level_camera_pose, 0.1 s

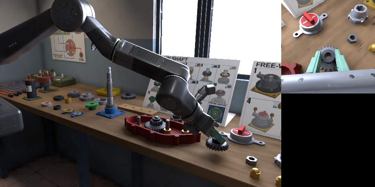R 242 314 639, 70 69 21, 28 0 -96, 32. Base. Camera 372, 0 26 97, 100 0 0
R561579410570569521528500404032 B500500500

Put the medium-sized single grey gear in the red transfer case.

R557568413570568521529500404010
